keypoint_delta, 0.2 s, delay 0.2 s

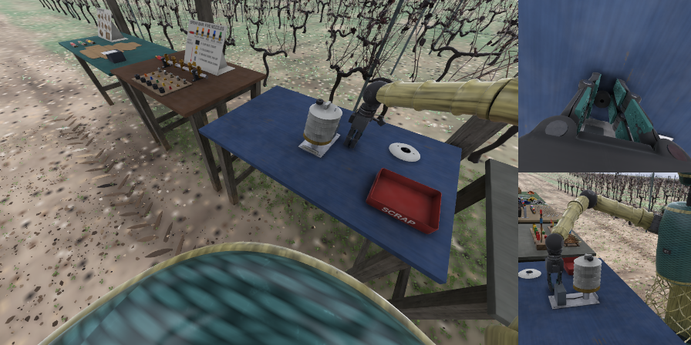R 444 536 655, 0 100 0, -63 0 -78, 25. Base. Camera 557, 0 76 65, 100 0 0

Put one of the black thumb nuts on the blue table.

R499499500507500509493500491 B500500500
